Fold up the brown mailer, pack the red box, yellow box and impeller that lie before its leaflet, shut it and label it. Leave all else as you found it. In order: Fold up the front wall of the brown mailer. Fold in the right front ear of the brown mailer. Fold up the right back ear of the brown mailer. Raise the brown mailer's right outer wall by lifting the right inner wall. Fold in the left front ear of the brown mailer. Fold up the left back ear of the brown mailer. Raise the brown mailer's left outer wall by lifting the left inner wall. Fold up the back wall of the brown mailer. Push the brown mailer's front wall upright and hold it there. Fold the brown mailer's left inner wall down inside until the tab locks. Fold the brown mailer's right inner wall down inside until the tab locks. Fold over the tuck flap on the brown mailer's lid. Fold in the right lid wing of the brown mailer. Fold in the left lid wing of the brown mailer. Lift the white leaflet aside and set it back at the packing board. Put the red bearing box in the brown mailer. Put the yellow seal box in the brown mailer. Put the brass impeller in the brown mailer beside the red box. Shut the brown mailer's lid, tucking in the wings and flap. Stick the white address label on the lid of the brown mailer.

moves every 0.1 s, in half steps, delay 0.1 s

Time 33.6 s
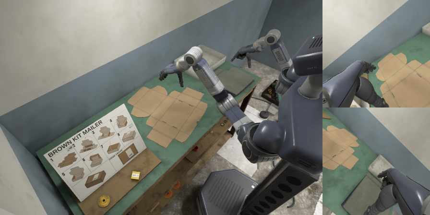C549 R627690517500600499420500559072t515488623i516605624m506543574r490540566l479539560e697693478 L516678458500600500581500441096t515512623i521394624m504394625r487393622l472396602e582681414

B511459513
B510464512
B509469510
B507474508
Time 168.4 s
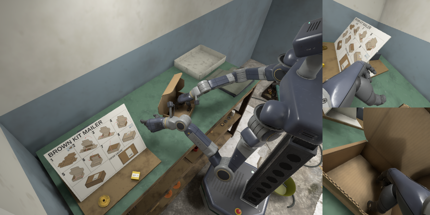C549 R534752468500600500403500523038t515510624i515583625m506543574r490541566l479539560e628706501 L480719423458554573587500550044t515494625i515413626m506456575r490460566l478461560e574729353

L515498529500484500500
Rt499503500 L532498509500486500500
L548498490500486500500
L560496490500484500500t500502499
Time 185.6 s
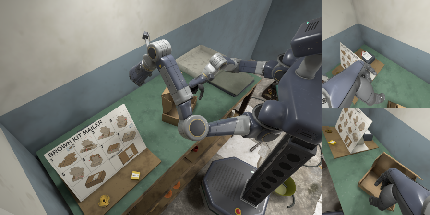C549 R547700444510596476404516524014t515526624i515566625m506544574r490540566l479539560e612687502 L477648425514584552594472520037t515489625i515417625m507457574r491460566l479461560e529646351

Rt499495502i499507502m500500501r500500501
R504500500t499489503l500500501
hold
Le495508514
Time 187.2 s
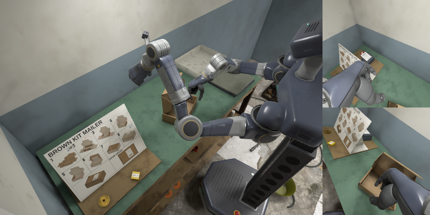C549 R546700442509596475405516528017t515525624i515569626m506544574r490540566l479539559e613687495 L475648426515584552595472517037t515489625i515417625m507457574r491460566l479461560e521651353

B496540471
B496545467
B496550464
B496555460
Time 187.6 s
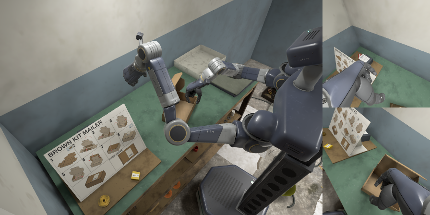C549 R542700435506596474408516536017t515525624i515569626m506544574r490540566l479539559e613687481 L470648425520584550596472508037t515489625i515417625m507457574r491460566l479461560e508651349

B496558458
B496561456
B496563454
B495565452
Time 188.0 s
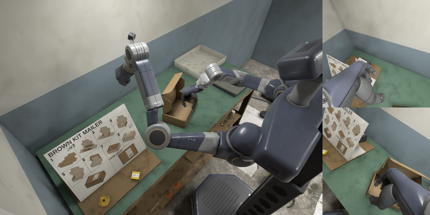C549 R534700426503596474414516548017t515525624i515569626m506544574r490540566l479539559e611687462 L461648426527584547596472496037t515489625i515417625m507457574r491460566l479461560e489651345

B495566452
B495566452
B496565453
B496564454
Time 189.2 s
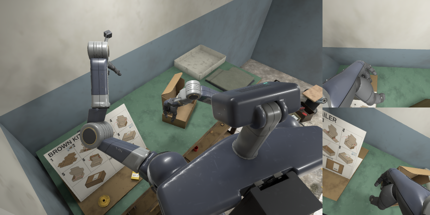C549 R507700406493596475438516577017t515525624i515569626m506544574r490540566l479539559e593687413 L440648433542584534587472460037t515489625i515417625m507457574r491460566l479461560e437651348

B498523483
B498516488
B499509494
hold
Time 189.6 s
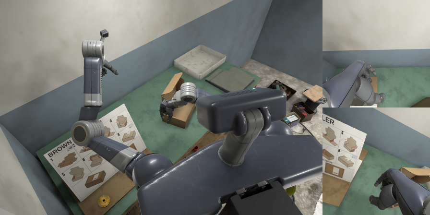C549 R503700405492596475441516580017t515525624i515569626m506544574r490540566l479539559e590687408 L437648435544584532585472456037t515489625i515417625m507457574r491460566l479461560e432651350

hold
hold
hold
hold
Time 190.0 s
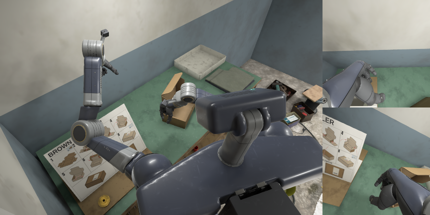C549 R504700405492596475441516580017t515525624i515569626m506544574r490540566l479539559e590687408 L438648435544584532585472456037t515489625i515417625m507457574r491460566l479461560e432651350

hold
hold
hold
R464498499490500504500 L477504477500512510500
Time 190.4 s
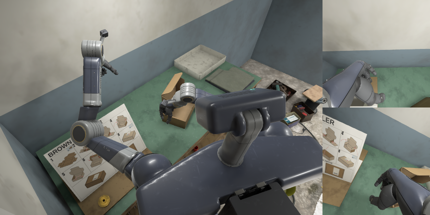C549 R503700405492596475441516580017t515525624i515569626m506544574r490540566l479539559e590687408 L437648435544584532585472456037t515489625i515417625m507457574r491460566l479461560e432651350

R426498501482502505500 L446510454497526518500
R410496507480502505500 L426516441497530520500
R411494515480502507500 L424516439497532518500
R419488527478502507500 L428516439497532518500e474512445
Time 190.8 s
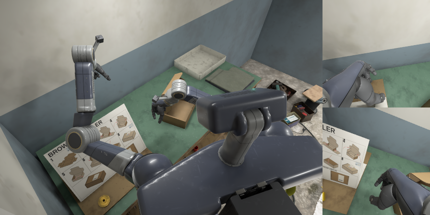C549 R488700406489592463441524577017t515525625i515569626m506544574r490540566l479539559e576685407 L425651425538590523579481442037t515489625i515417625m507457574r491460566l479461560e426655340

R426482539480502507500 L430516441497532520500
R430478549480504507500 L432516443497532520500
R432478551480504507500e438450488 L432516443497530520500
R438478550482504507500 L434516447497528518500
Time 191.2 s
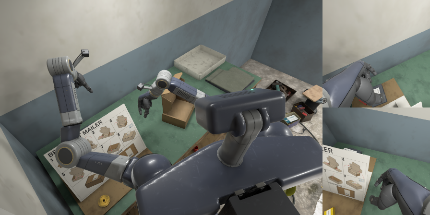C549 R471696414484584448442534574017t515525625i515569626m506544574r490540566l479539559e563676405 L408655413529595513565490424037t515489625i515417625m507457574r491460566l479461560e422658329

R444478546486504507500 L442512452497526516500
R459484532490502506500 L444512452497526516500
R481492515 L438514446497528518500
R500496504 L432518441497530520500
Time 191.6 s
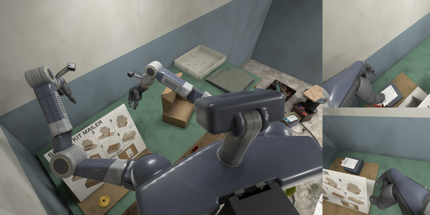C549 R459692422480577440441540570017t515525625i515569626m506544574r490540566l479539559e552667400 L393659402519598506549496413037t515489625i515417625m507457574r491460566l479461560e420659322

Re498496500 L432518441497532520500e495496470
L442530448497532520500
L457554462497532520500
L475558477497526516500
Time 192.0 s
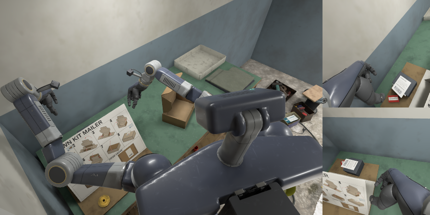C549 R459692423480578440441539571017t515525625i515569626m506544574r490540566l479539559e553667401 L379665390506600501527500404037t515489625i515417625m507457574r491460566l479461560e419662316

L490532490
L502506496500502504500
L506496498
hold
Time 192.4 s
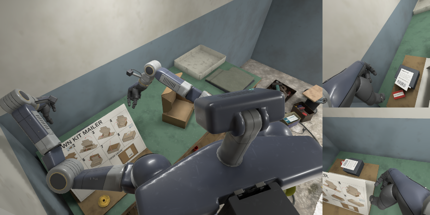C549 R459692423480578440441539571017t515525625i515569626m506544574r490540566l479539559e553667401 L376672388500600500519500402037t515489625i515417625m507457574r491460566l479461560e419665315

hold
hold
R502498496
L504496498
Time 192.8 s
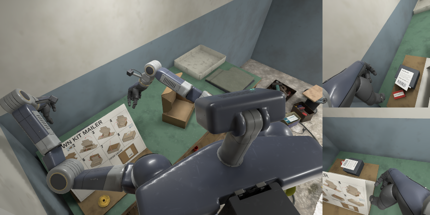C549 R459692423480578440441539571017t515525625i515569626m506544574r490540566l479539559e553667401 L376671388500600500519500402037t515489625i515417625m507457574r491460566l479461560e419665315

hold
L504496498
hold
R504500496
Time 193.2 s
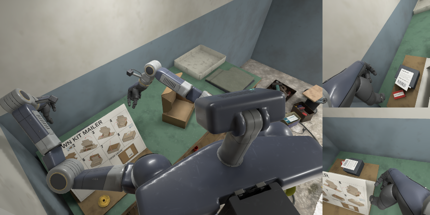C549 R459692423480578440441539571017t515525625i515569626m506544574r490540566l479539559e553667401 L376671388500600500519500402037t515489625i515417625m507457574r491460566l479461560e419665315

R497506486
R489512476
R485516469
R483516469
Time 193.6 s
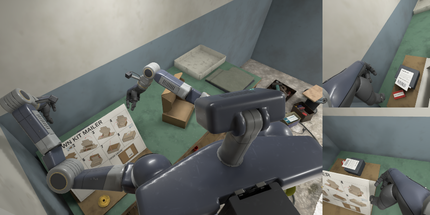C549 R457695419480578440441539571017t515525625i515569626m506544574r490540566l479539559e552669400 L376671388500600500519500402037t515489625i515417625m507457574r491460566l479461560e419665315

R483516471
R485516471
R493510480
hold
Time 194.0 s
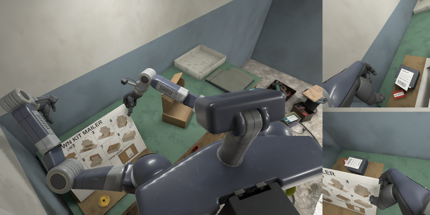C549 R453698413480578440441539571017t515525625i515569626m506544574r490540566l479539559e550672398 L376671388500600500519500402037t515489625i515417625m507457574r491460566l479461560e419665315

hold
R504498500t500504500i500495500
Rt500506500i500494500
Ri500493500
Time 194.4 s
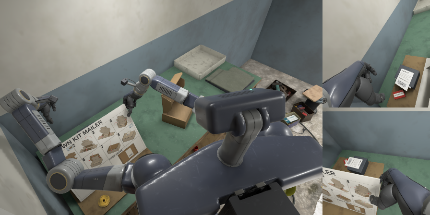C549 R453698414480578440441539571012t515527625i515565626m506544574r490540566l479539559e550671398 L376671388500600500519500402037t515489625i515417625m507457574r491460566l479461560e419665315

Rt501505500i501493500
Rt500504500i501493500
Rt500505500i501493500
Rt500505500i501493500
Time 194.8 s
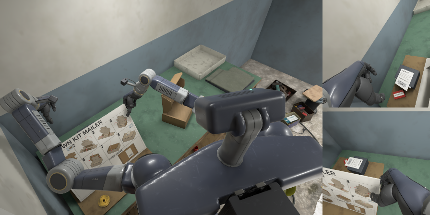C549 R453698414480578440441539571002t515533625i516557626m506544574r490540566l479539559e550671398 L376671388500600500519500402037t515489625i515417625m507457574r491460566l479461560e419665315

Rt500505500i501493499
Rt500505500
Rt500505500i500498500
Rt500503499i500496499
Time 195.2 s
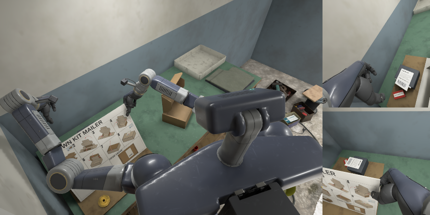C549 R453698414480578440441539571000t515537625i517553626m506544574r490540566l479539559e550671398 L376671388500600500519500402037t515489625i515417625m507457574r491460566l479461560e419665315

Rt500506497i501491497m500500498r500500498l500501499
Rt501510496i502487495m500500497r500500497l501500497
Rt501511496i502487495m500500497
Rt501512496m500500497r500500497l501501497 L504500498
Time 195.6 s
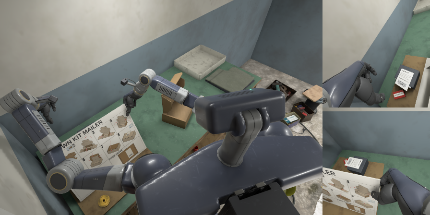C549 R453698414480578440441539571000t515538624i517551625m506544572r490540564l479539557e550671398 L376671388500600500519500402037t515489625i515417625m507457574r491460566l479461560e419665315

R512496502m500500497r500500497l501501497 L502514498500502500500
R522494511m500500497r500500497 L498532498500504500500
R533494523m500500497r500500497l500500498 L496542498500504500500
R541496532 L496542500500504500500
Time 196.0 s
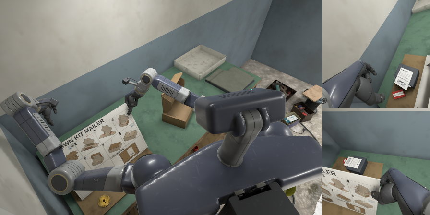C549 R456698416480578440441539571000t515538624i517551625m506544568r491540560l479540554e553672400 L375677388500600500517500401037t515489625i515417625m507457574r491460566l479461560e419668314

R547498538m500500497r500501497l500500498 L496540500500506500500
R551498538 L496540498
R551496536m500500497l500501498 L496542498500504500500e504520496
R549496536m500500497r499501498 L496542498500506502500e502516496
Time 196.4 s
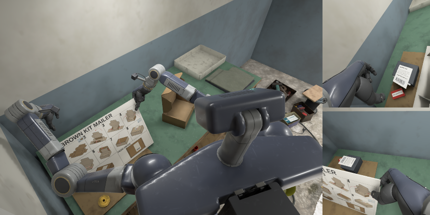C549 R466698425480578440442539571000t515538624i517551625m507544565r491541558l479540552e560674403 L373687388500600500513500401037t515489625i515417625m507457574r491460566l479461560e420673314

R549498536498500500500 L496540496
R549498538 L496540498502504500500
R549498538m500501499r500502499l500501499e528492513 L496542498500504500500
R547498534 L496542498500504500500
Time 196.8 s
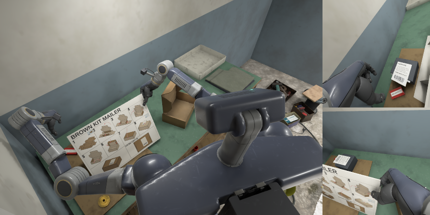C549 R476698433480577440442540571000t515538624i517551625m507544563r490542556l478541551e566675406 L372697388500600500510500400037t515489625i515417625m507457574r491460566l479461560e421678313

R539498527 L496542498500504500500
R527496519 L498538498500506500500
R516496509 L498524498
hold
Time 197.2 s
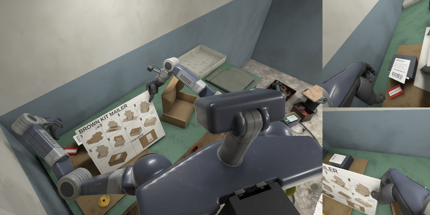C549 R482698438480577440442540571000t515538624i517551625m507545562r490543556l478542550e569674408 L370705388500600500506500400037t515489625i515417625m507457574r491460566l479461560e422681314

hold
hold
hold
L502530496
L498564494502498500500
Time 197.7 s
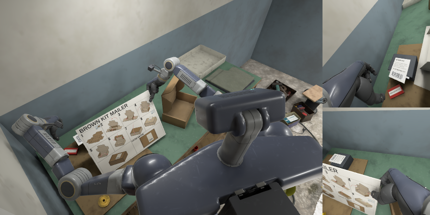C549 R482697438480577440442540571000t515538624i517551625m507545562r490543556l478542550e569674408 L370707388500600500506500400037t515489625i515417625m507457574r491460566l479461560e422683314

L496578492
L498574492500498502500
L500572494e510526496
L500570496500498500500
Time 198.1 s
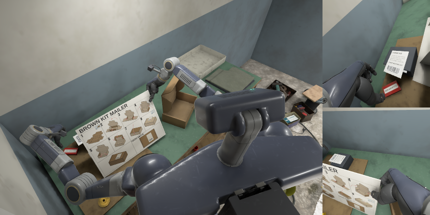C549 R482697438480577440442540571000t515538624i517551625m507545562r490543556l478542550e569674408 L369724387500600500508500400037t515489625i515417625m507457574r491460566l479461560e425691312

L500570496
L504568498
L504564500
L504558500
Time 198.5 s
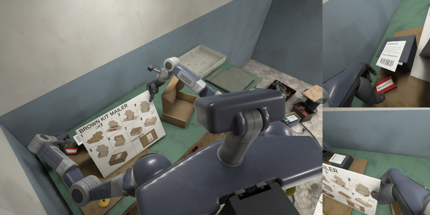C549 R482698438480577440442540571000t515538624i517551625m507545562r490543556l478542550e569674408 L369740387500600500508500400037t515489625i515417625m507457574r491460566l479461560e428696313

L504548500
L504538498
L502520498
hold
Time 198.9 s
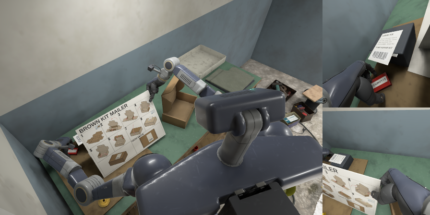C549 R482698438480577440442540571000t515538624i517551625m507545562r490543556l478542550e569674408 L369749387500600500508500400037t515489625i515417625m507457574r491460566l479461560e430699314

hold
L504496498t500495500i500504500
Lt500494500i500505500
Li500505500
Lt500496500i500505500
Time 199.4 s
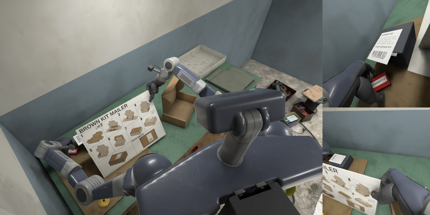C549 R482698438480577440442540571000t515538624i517551625m507545562r490543556l478542550e569674408 L369749387500600500508500400030t515485625i515422625m507457574r491460566l479461560e430699314

Lt500496500i500505500
Li500505500
Lt500496500i500505500
Lt500495500i500505500
Lt500495500i500501500
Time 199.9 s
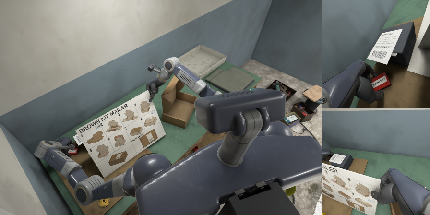C549 R482698438480577440442540571000t515538624i517551625m507545562r490543556l478542550e569674408 L369749387500600500508500400023t515480625i515428626m507457574r491460566l479461560e430699314

Lt501496499i501504499r500500499
Lt501492498i501508498m500500498r499500497l500500498
Lt501489497i502513497m500500497l501500497
Lm500500497r500500497
Lt500488498m500500497r500500497l501499497
Li501511498m500500497
